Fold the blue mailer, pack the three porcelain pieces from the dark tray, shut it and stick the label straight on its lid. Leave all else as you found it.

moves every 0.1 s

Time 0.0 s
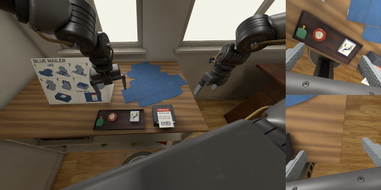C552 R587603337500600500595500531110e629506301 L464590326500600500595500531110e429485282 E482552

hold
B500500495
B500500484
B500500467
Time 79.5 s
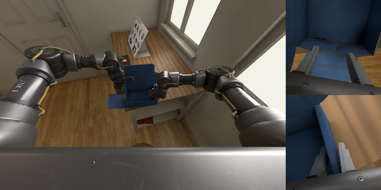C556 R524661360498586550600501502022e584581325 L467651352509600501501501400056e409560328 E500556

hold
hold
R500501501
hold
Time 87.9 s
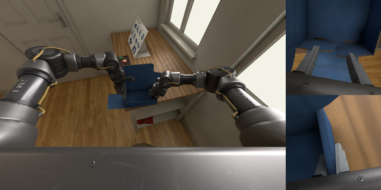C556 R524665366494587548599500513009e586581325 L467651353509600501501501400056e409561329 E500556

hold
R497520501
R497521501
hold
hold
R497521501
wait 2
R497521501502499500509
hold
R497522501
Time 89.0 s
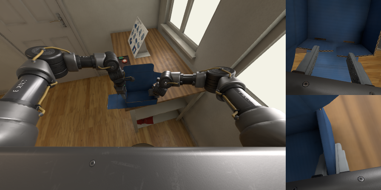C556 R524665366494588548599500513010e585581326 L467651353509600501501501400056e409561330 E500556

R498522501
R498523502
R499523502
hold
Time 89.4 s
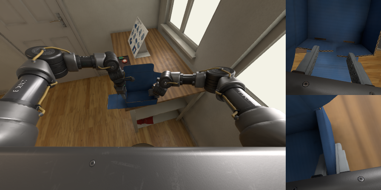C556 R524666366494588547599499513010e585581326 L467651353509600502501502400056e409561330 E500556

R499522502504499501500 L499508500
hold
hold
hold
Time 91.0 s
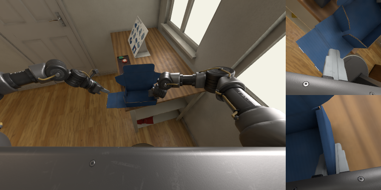C556 R523664362496586550600500508009e585581324 L439638348550584521572473435000e359564293 E500556

R500501495500504500500 L464519508484466478500
R500501495500504500500 L463520508484466478500
R501502496 L465521508485466478500
L468525508486468479500
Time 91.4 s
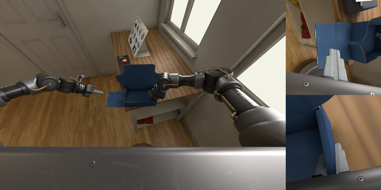C556 R524664360498587550600500503009e584582324 L427644351561574528579444474000e353570281 E500556

R501502500 L479536507491477483500
L491547505497487487500
L501555503501494490500
L506553503503496492500e518538507
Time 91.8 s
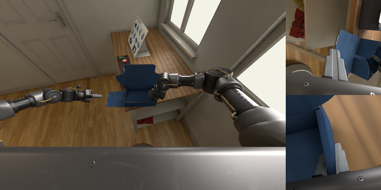C556 R524665360498587549600500503009e584582324 L419661354568562539567425503000e354581277 E500556

L513547503503497493500e520535508
L519536503503498493500
L525524504502499493500
L527512505501500494500
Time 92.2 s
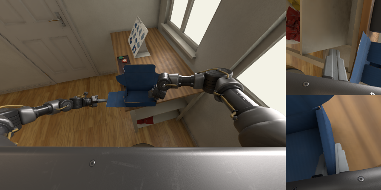C556 R524665360498587549600500503009e584582324 L426676355573554543559419502000e362594280 E500556

L520491506
L511474506500500500500
L504462506500500502500
L504461506500500503500
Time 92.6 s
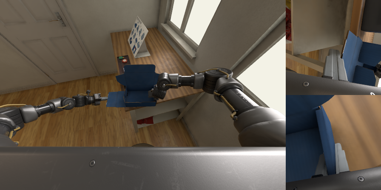C556 R524665360498587549600500503009e584582324 L431669357574552543557418502000e361592281 E500556

L505461508500500501500
L508463509500500498500
L513462509500500495500e495485504
L517463506500500494500
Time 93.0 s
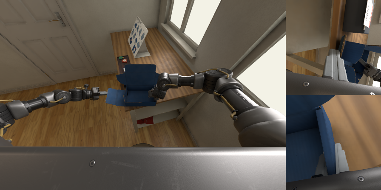C556 R524665360498587549600501502009e584582324 L434654360574551543556417502000e358585281 E500556

L523466504500500493500
L528470503500500492520
L534477502501500490500
L538486502501500490540
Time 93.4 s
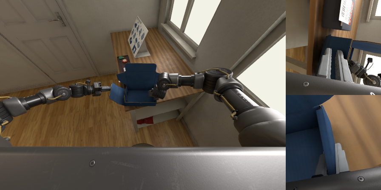C556 R524665360498587549600501502009e584582324 L444642361579543543547412502017e358583283 E500556

L539496502501500491533
L540503502500500492539
L540508501500500495500e520519514
L537510501e519515514
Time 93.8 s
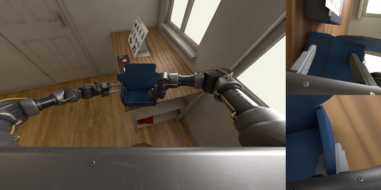C556 R524665360498587549600500502009e584582324 L459642361583535543538407501071e365591286 E500556

L524507501
L510505500500500500500
hold
hold
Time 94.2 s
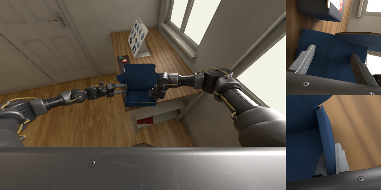C556 R524665360498587549600500503009e584582324 L465644362584534543537407501071e368594289 E500556

hold
L507502501499500508492
L514503501499500516494
L516504501499500522500
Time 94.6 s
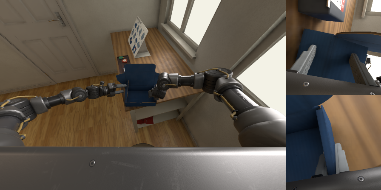C556 R524665360499587549600500503009e584582324 L467645362580541543545411502063e369592292 E500556

L513506500499500523500
L510506500499501522500
L508507500499501522497
L507509500499501522500e521484529
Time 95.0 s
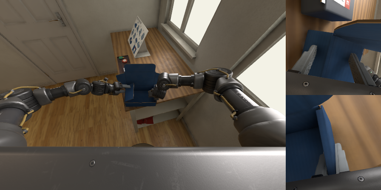C556 R524665360498587549600500503009e584582324 L470647362567561543566425502065e374587300 E500556

L506510500499500522500e525484530
L504511500499500522500e528484530
L503511500499500522491
L502512500499500522500
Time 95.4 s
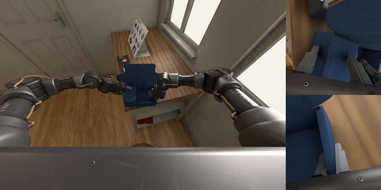C556 R524665360499587549600500503009e584582324 L472651362544579542587450503053e384581311 E500556

L503512500499500522500
L501513499499500522500
L499514500499500522490
L496517500498500522484
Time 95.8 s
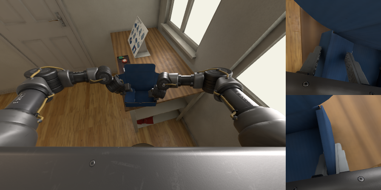C556 R524665360499588547600500502009e583582324 L472655362520589542597477503044e399577321 E500556

L497519499498500521490
L497517499500500515500e534500511
L497514499501500508497
L496510499502500503500
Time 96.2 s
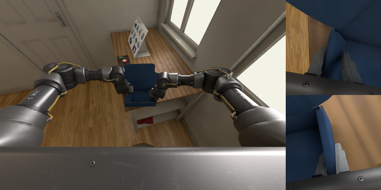C556 R524665360499588547600500503009e583582324 L470660362500591542600498503032e412576326 E500556

L495508500502500502495
L494504500503500501500
L492502500503500501493
L490500500503500501500
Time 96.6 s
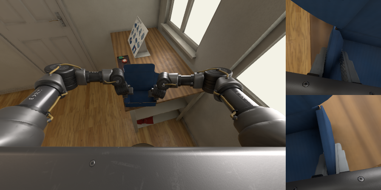C556 R524665360498588548600500504009e583582324 L469661362500589546600499503026e411577325 E500556

L490500500503500501500
L492501499503499501500
L495503497502499502500
L497504497
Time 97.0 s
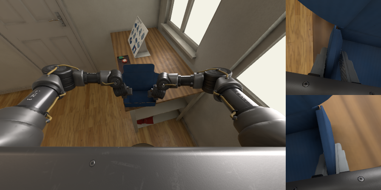C556 R523665360497587549600501504009e583582324 L468661361500587549600498503025e410578324 E500556

R505501501 L498504496501500502490
L498504497
hold
hold
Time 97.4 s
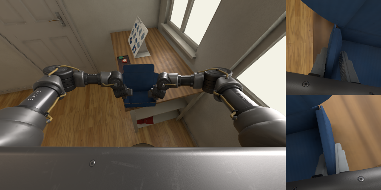C556 R523665360497588548600501505009e584582324 L468661361500586551600498503024e410579324 E500556

L498503498499500503490
L498503499499500503490
L498503499499500503490
hold
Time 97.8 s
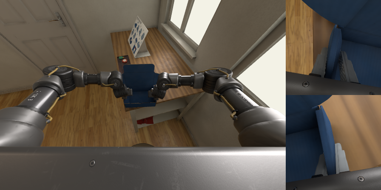C556 R523665360497588548600501505009e584582324 L468661361500586551600498503023e410579324 E500556

hold
hold
L500500500500500500500
hold
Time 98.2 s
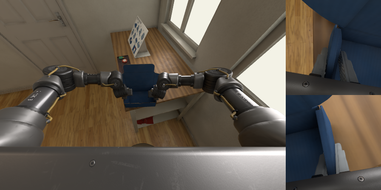C556 R523665360497588548600501505009e584582324 L468661361500586551600497504022e409579324 E500556

hold
L500501500499500501490
L500501500499500501490
L500500500500500500490
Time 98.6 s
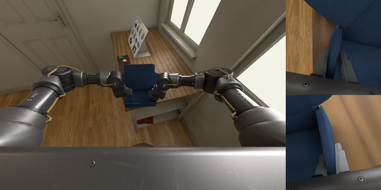C556 R524665360497587549600501504009e584582324 L468661361501586551600497504020e409579324 E500556

hold
hold
hold
L501501500500500501517
hold
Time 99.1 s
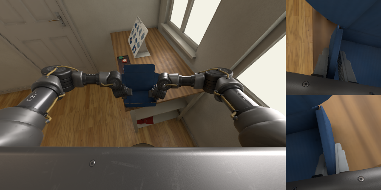C556 R524665360497587549600501504009e584582324 L468660361502586551600496504019e409579324 E500556

hold
hold
hold
L498503499499500504500
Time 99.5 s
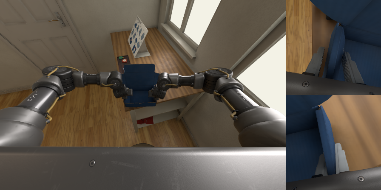C556 R524665360498587549600501504009e584582324 L468661361501586551600497504036e409579324 E500556

L497506496498500508500
L498507495498501511500
L499505495499500511464e526506504
L499503496500500508500e520506502
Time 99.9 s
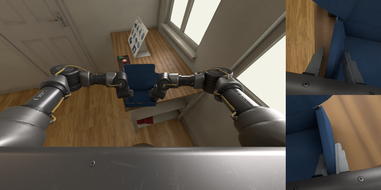C556 R524665360498587549600501504009e584582324 L468662359493587550600507503036e417580326 E500556

L498502497e509505500
L495501499500500502500e501501500
L496501500e502501500
hold
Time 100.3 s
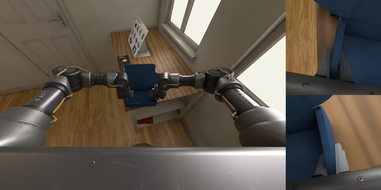C556 R524665360497587549600500505009e585582324 L468662359491586550600509502012e417581326 E500556

hold
L498502500
hold
hold
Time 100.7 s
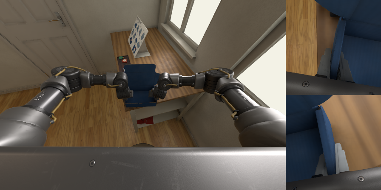C556 R524665360497587549600501505009e585582324 L467662359491586550600508502011e416581325 E500556

L498503500499499504507
hold
hold
L500503501500500499507
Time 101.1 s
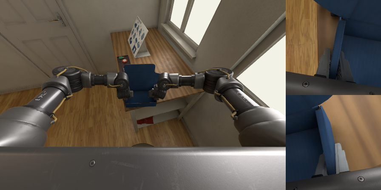C556 R524665360497587549600500505009e584582324 L467662358490586550599510503013e417581325 E500556

L502505501500500495500
L502506500500500492500
L502507500500500493507
L501507500500500496507
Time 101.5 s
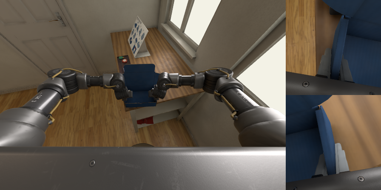C556 R524665360498588548600500504009e584582324 L468664359497587550600502503010e411582323 E500556

L501508501500500498507
L501509500
L501511500
L500513500
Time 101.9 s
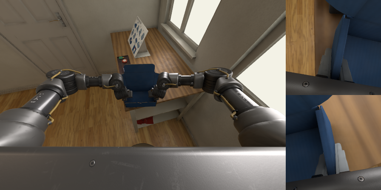C556 R524665360498588547600500503009e583582324 L467665359498587549600501503010e410583323 E500556

L500514500
hold
hold
hold
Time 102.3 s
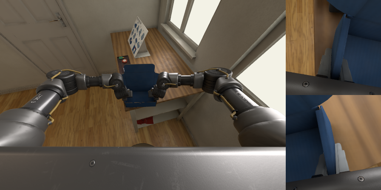C556 R524665360498589546600500503009e583582325 L467665359498588547600501503010e410583324 E500556

L500512501504500500507
R499499503505500500505 L500512501504500500505
R499500503 Le495517492
Le492530485
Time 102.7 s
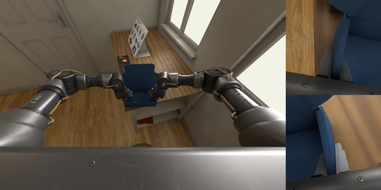C556 R524665360499588548600500503010e583582325 L467665359498588547600501503010e410584323 E500556

R499501502503500500505 Le491541478
L500512500504500499500e491545474
Le493545472
Le496544471
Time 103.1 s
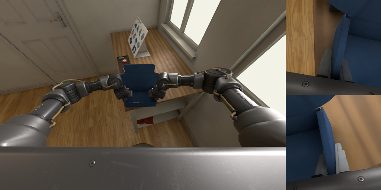C556 R524665360499588548600500503009e583582325 L468665359498588547600500503010e408597316 E500556

Le499543470
Le501542469
Le503541467
Le504539466
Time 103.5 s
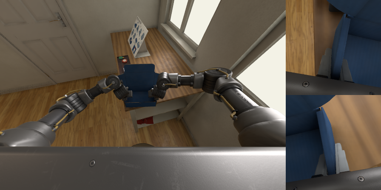C556 R524665361499588548600500503009e583582325 L468665359499589547600500503010e411611308 E500556

Le505537465
Le507535465
L497512499504502504505e507532465
L496512497503504506505e505529467
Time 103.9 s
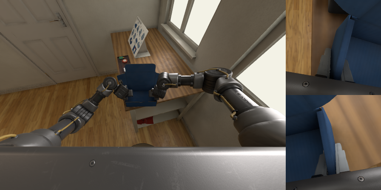C556 R525665361500587548600499502010e583582325 L469665361501588547600495507012e419623298 E500556

Le501523469
Le494519471
Le485515474
R498502503499500500500 L499503503500500500500e497500500
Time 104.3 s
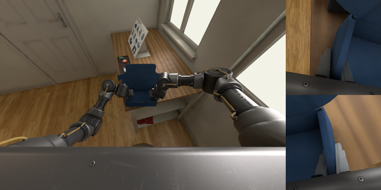C556 R525665361500587549600499502010e583583325 L469666361501589546600496507011e429630290 E500556

Le494498501
L498503501
hold
hold
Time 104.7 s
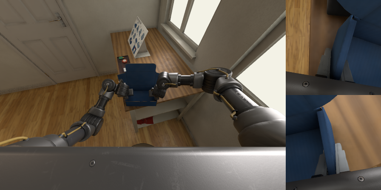C556 R526665361501588548600499501010e583582325 L469666362500589545600496509012e430630290 E500556

Le488499499
R497497499e500497500 L498498496e488495499
R497490499e500490500 L498491496e488488499
R497480499e500481500 L498481497e490480499
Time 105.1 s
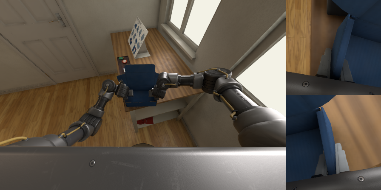C556 R525666361501588548600498502010e583582323 L469667360500589545600497506011e429630288 E500556

R498473498e500475501 L499471498e507481492
R499468498e500471501 L500466499501501500505e522484486
R499471499e500472501 L501468499e520484488
R499475500e500475500 L500472500e504478497
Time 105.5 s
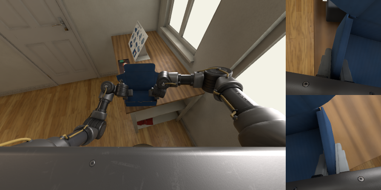C556 R525664361501587548600498502009e583582324 L469665361500589545600498505010e435633285 E500556

R498477500e500476500 L500474501e498475500
R498476499e500476500 L499475501e495475502
R499477499e500477500 L500475500501499500500e496476502
R499478498e500477500 L500476499e492474504
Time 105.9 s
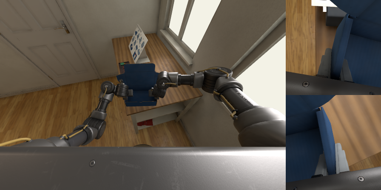C556 R525664361500587549600498502009e583583324 L469666360500589545600498505010e435634285 E500556

R499482499e500479499 L500480500e475466514
R499489499e499486499 L500487501e474472515
L499494501e484486510
Le498500502
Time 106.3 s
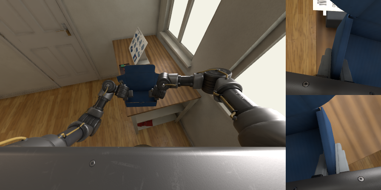C556 R525666361500587549600499502009e584583324 L469667360500589545600498505010e428630289 E500556

hold
hold
hold
hold
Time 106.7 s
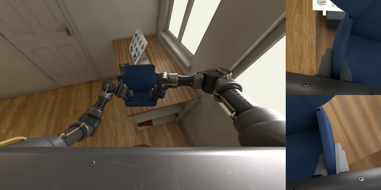C556 R525666361500587549600499502009e583583324 L469667360500589545600498505010e428630289 E500556

R498500499 B500500504
B500500510
B500500518
B500500525
